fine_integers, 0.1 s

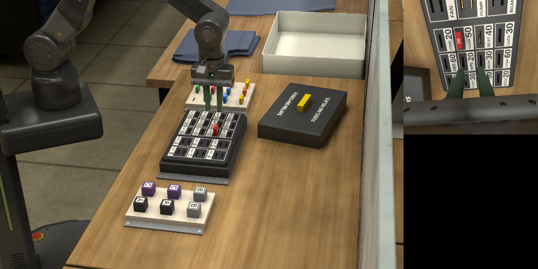R 451 -340 104, 0 0 -100, -85 52 0, 22. Base. Camera -73 -1904 963, 26 83 -50, 95 -32 -4
45059,-33976,10355,-15315,27402,-45,2170,0,0,0

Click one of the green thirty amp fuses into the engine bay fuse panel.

46418,-28846,10372,-15308,27391,-7,2170,1,-1,-2
